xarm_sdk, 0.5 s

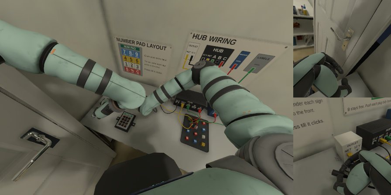R 516 -143 86, 70 23 -67, 12 -97 -20, 2, tips 14 28 90, 16 46 92, 5 38 52. L 381 105 277, 76 36 -54, 59 -72 36, 5, tips 14 -27 90, 15 -52 92, 5 -36 62. Base. Head -15 47. Camera 108 -21 621, 61 -18 -78, -26 -97 2
right.set_servo_cartesian([516.3, -143.4, 86.2, -163.2, -45.5, -4.9])
right.set_gripper_position(18)
right.move_thumb(13.8, 27.9, 90.1)
right.move_index(16.2, 46.5, 91.9)
right.move_middle(5.1, 38.0, 52.3)
left.set_servo_cartesian([380.8, 105.1, 276.6, 145.9, -49.5, 66.8])
left.set_gripper_position(54)
left.move_thumb(14.2, -26.5, 89.9)
left.move_index(14.8, -52.5, 91.6)
left.move_middle(5.4, -36.0, 61.9)
base.move(0.0, 0.0, 0.0)
head.move(-14.9, 46.8)

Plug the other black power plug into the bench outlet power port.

right.set_servo_cartesian([494.6, -198.7, 86.4, -159.8, -42.9, -28.5])
right.set_gripper_position(0)
right.move_thumb(15.7, 40.3, 83.6)
right.move_index(18.0, 34.4, 83.6)
right.move_middle(5.1, 37.5, 52.7)
left.set_gripper_position(55)
left.move_thumb(14.3, -26.5, 89.9)
left.move_index(14.7, -52.9, 92.3)
left.move_middle(5.4, -36.1, 62.1)
base.move(0.0, 0.1, 0.0)
